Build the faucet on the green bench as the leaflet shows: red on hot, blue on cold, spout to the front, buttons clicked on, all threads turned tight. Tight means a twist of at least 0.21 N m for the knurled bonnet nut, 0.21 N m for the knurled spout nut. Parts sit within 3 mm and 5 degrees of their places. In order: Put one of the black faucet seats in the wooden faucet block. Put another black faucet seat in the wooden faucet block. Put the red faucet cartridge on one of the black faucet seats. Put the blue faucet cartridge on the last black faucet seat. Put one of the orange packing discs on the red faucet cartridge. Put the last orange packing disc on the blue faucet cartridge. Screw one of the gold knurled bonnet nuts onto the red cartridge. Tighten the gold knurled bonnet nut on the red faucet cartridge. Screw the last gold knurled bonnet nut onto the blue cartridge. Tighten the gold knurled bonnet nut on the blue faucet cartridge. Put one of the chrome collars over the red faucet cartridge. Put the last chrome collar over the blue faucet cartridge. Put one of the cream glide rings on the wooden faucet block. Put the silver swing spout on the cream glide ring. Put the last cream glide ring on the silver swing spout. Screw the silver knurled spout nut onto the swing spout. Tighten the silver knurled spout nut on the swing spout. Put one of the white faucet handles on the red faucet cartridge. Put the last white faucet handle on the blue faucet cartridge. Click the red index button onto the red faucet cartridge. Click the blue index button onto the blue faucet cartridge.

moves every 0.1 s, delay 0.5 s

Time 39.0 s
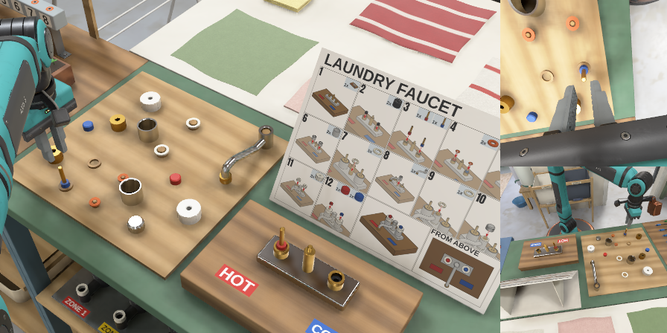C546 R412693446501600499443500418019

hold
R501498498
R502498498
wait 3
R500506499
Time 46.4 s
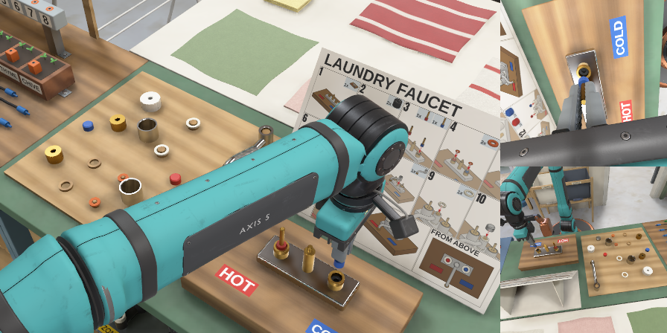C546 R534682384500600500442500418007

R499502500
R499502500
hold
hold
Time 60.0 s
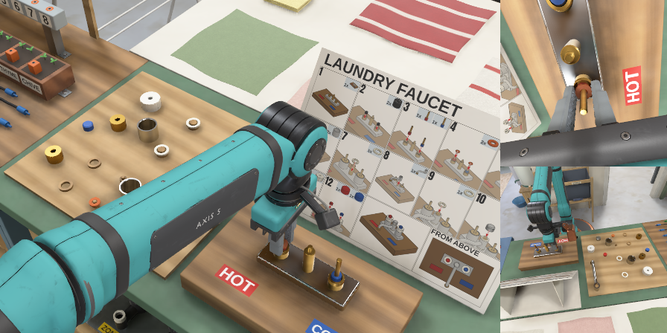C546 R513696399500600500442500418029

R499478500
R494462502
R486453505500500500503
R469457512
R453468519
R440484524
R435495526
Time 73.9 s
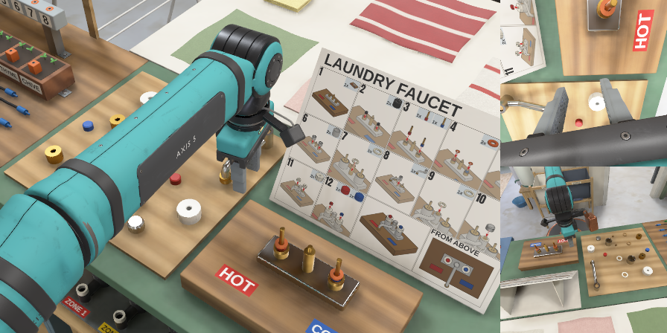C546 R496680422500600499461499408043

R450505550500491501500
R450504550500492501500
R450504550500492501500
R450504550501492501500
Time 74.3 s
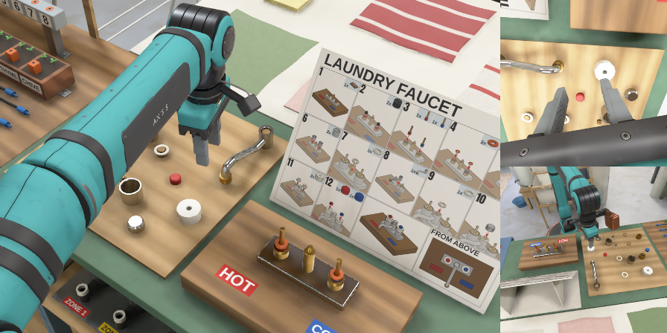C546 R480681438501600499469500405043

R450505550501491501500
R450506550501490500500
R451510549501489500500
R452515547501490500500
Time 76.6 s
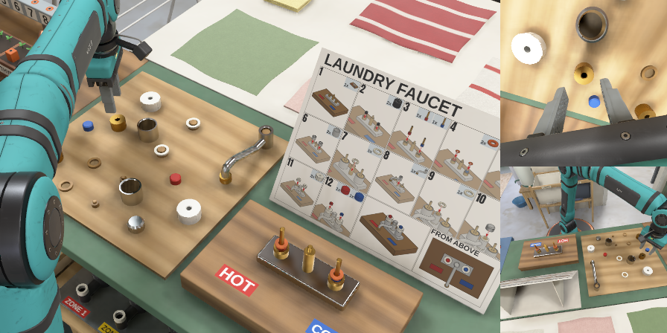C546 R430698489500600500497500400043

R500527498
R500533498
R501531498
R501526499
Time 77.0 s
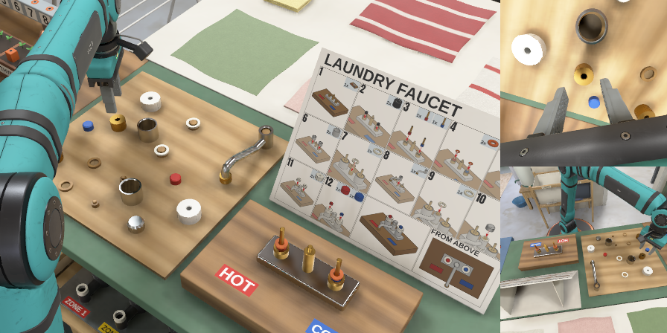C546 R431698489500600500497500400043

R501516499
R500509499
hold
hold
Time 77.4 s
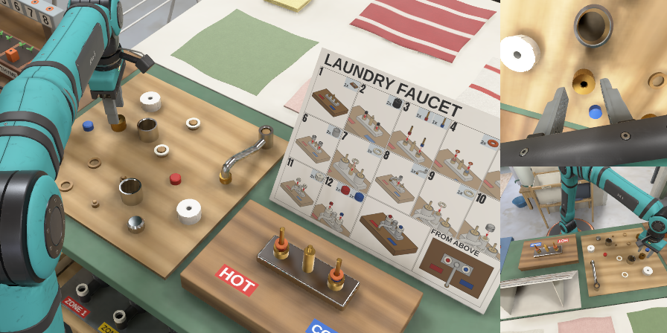C546 R430707489500600500497500400043

hold
R501499499500500500477
hold
hold
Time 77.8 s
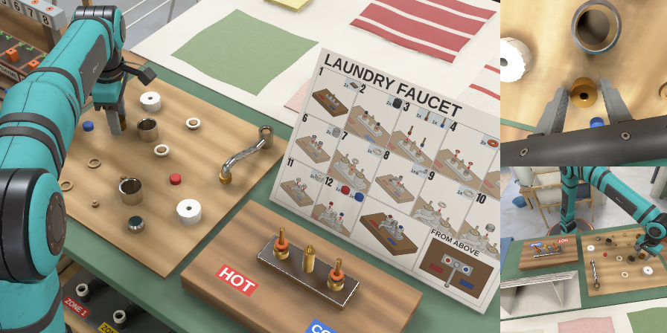C546 R431713489500600500497500400043

hold
hold
hold
R500489498
R500477498
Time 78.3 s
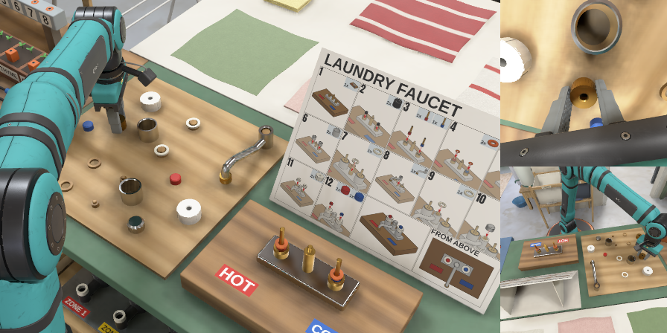C546 R431713489500600500497500400031

R501459498
R503445497
R509437490
R516435482500499500500
R526442470500497500500
R534452461500494500500
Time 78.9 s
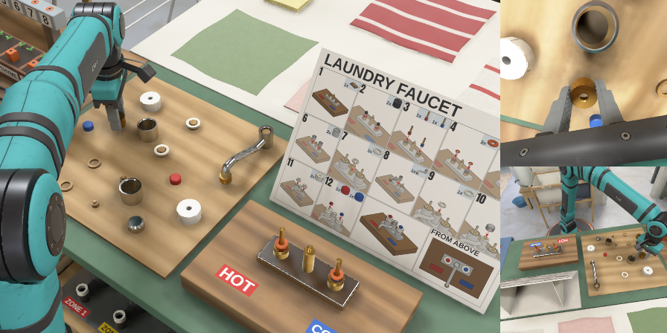C546 R431710489500600500497500400031

R542465453500491500500
R545475449500488500500
R548483447500488500500
R549487446499489500500
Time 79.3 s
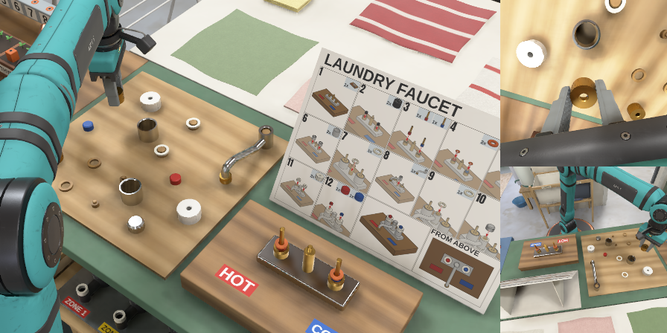C546 R434690486500600500498500400031

R550490445499490499500
R550491445499490499500
R550491444500490499500
R549491444500490500500
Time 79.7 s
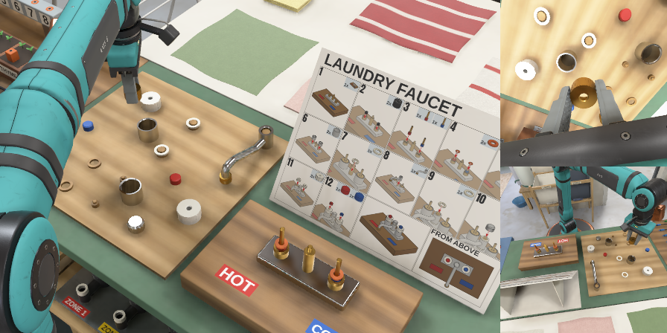C546 R447679471500600501508501400031

R549491445500490500500
R549491445499490499500
R550491445499490499500
R550491445499490499500
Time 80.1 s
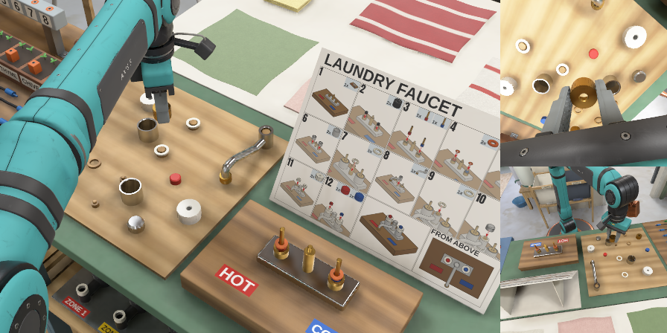C546 R463676454500600500520500402031

R550491445500490499500
R550491445500490499500
R549492446500488499500
R547494447499486499500
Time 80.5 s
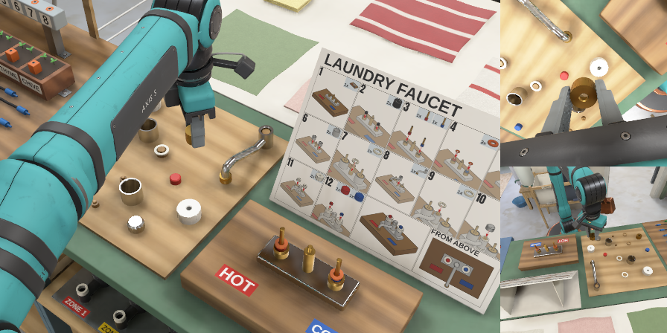C546 R479673436499600500532501405031

R544498451499489499500
R540502456499493499500
R530507466
R520511477
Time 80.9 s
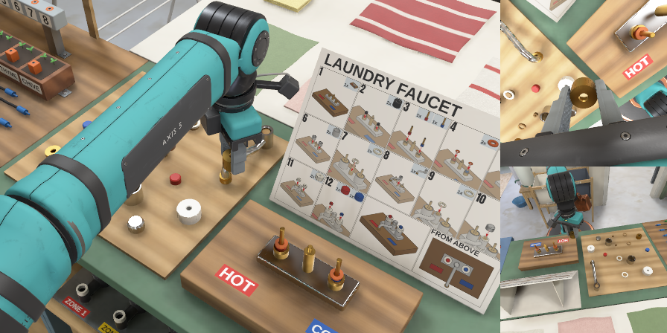C546 R495671418499600501542501409031

R510510488
hold
hold
R500499499
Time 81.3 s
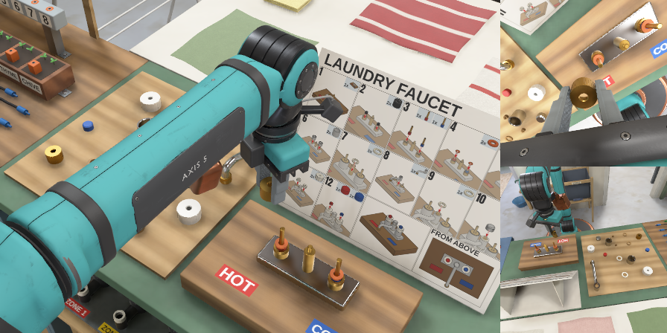C546 R509670403499600501553501415031

hold
hold
hold
hold
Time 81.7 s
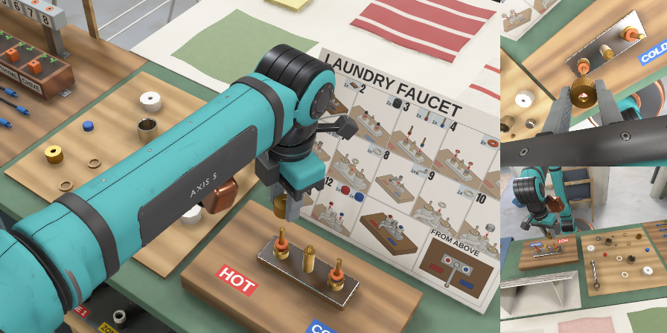C546 R513673399500600500553500415031

R499499500
R498499500
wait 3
R499507499
R499516499
R499527499
R499533499
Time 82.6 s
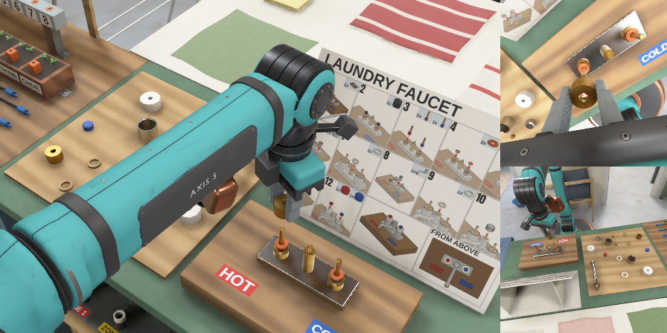C546 R513673399500600500553500415031

R499532499
R499525499
R499515499
R499508499
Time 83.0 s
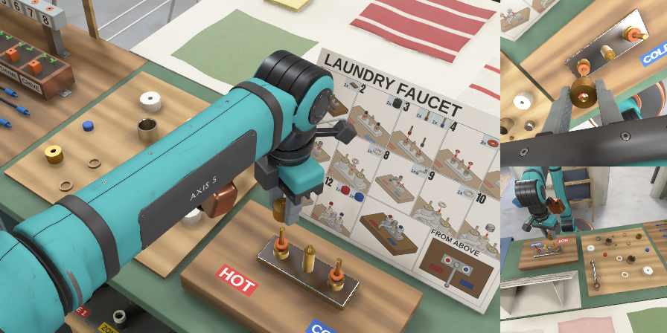C546 R513677399500600500553500415031

R499504499
R500502499
R500501499
R500501499
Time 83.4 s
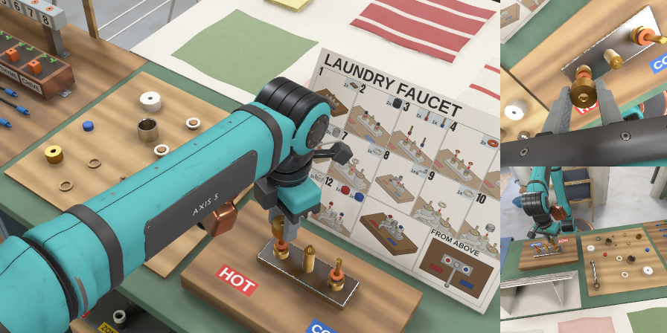C546 R513687399500600500553500415031

hold
hold
hold
R499505499
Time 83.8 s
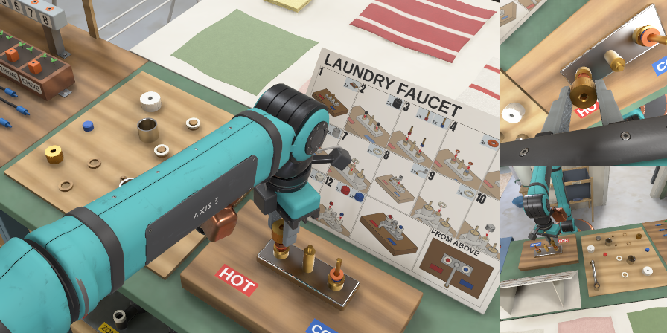C546 R513689399500600500553500415031

R499511499
R499517500
R499518500
R499514500
R499509499
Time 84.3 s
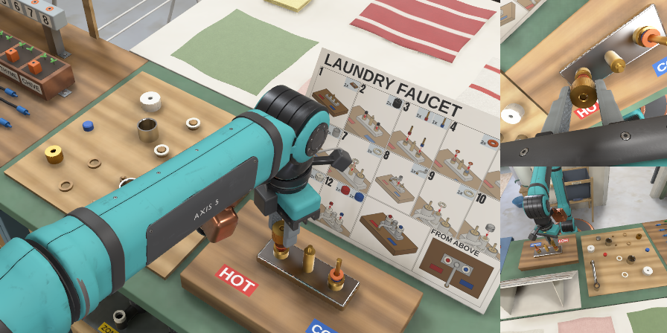C546 R513689399500600500553500415031

hold
R499502499500504500500
R499502499500523501500
R499502499500545501500
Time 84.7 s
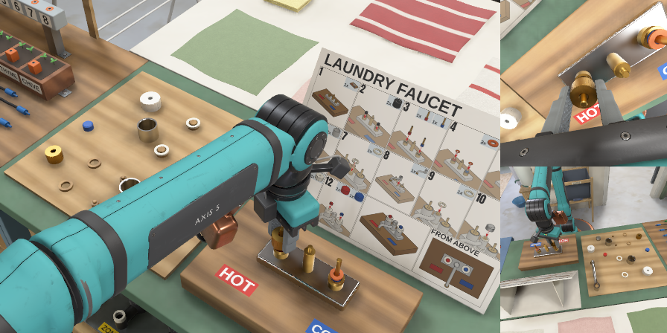C546 R513694399500600500553500415031

R499502499500563501500
R499500499500571500500
R499500499500573500500
R499500499500574500500
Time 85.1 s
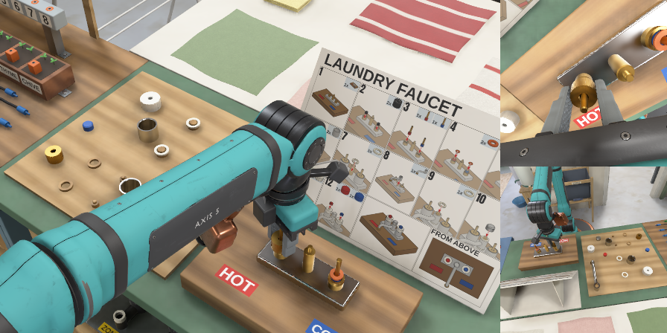C546 R513695399501600500553500415031

R499500499500574500500
R499500499500574500500
R499500499500574500500
R499500499500573500500
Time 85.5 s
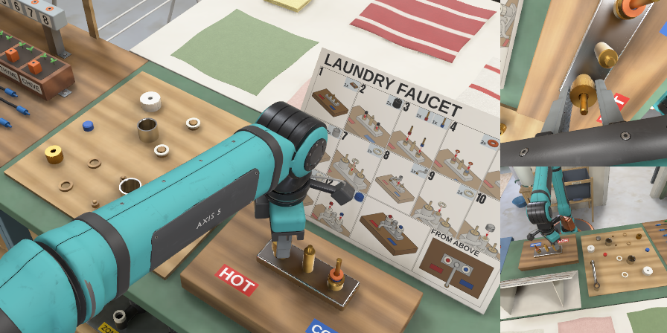C546 R513696399500600500497500400031

R499500499500573500500
R499500499500573500500
R499500499500574500500
R499500499500574500500
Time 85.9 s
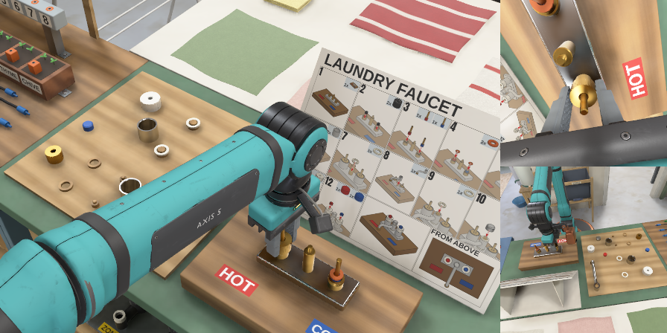C546 R513696399500600500424500435031

R499500499500574500500
R499500499500574500500
R499500499500574500500
R499500499500574500500
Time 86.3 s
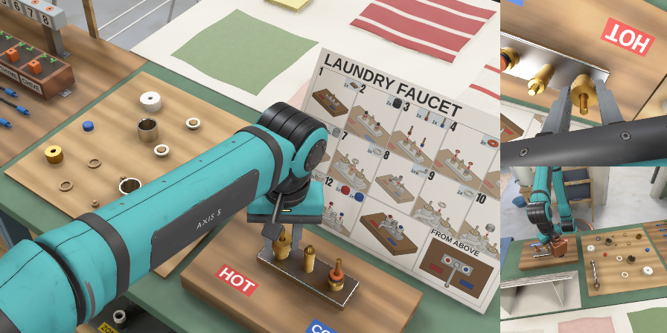C546 R513696399500600500401500512031

R499500499500573500500
R499500499500573500500
R499500499500573500500
R499500499500574500500
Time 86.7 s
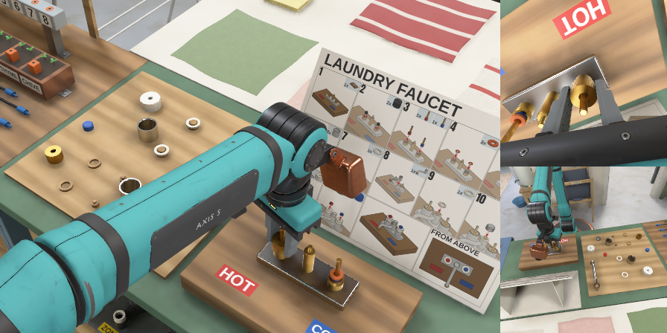C546 R513696399500600500443500582031

R499500499500574500500
R499500499500574500500
R499500499500574500500
R499500499500574500500
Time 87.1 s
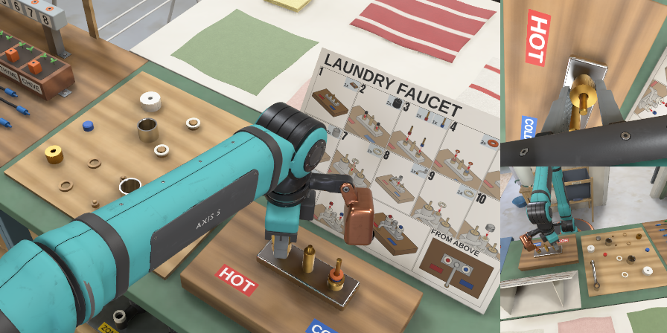C546 R513696399500600500522500598031

R499500499500573500500
R499500499500557500500
R499500499500534500500
hold
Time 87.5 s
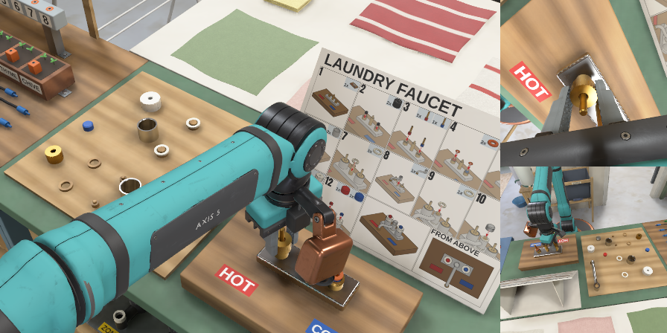C546 R513696399500600500587500549031

hold
hold
hold
R499500499500500500510
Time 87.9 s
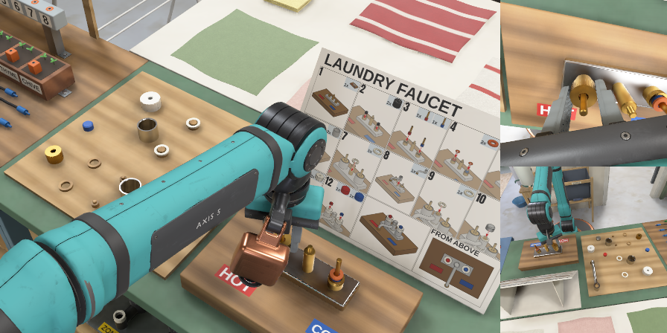C546 R513696399500600500596500472031

R499500499500500500507
hold
hold
R499499499500494500500
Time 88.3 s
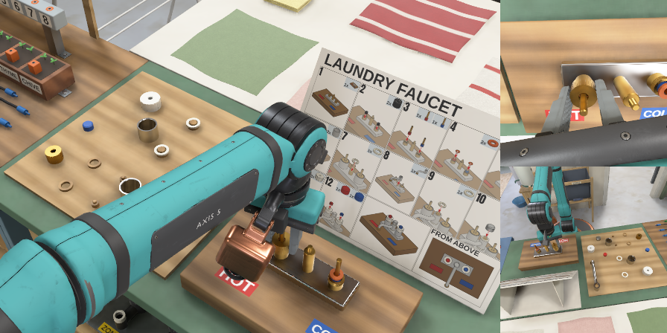C546 R513696399500600500592500460031

R499499499500473500500
R499499499500452500500
R499498500500436500500
R500498500500431500500
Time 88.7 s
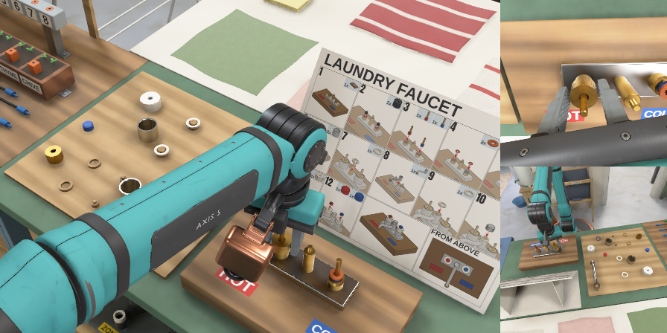C546 R513697399500600500592500460038

R500499500500429500500
R500499499500429500500
R499499499501428500500
R499499499501428500500
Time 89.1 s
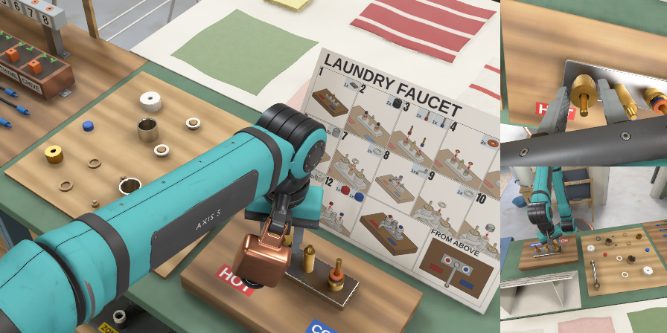C546 R513697399500600500600500491038

R499499499501428500500
R499499499500429499500
R499499499500429499500
R499498499500429500500
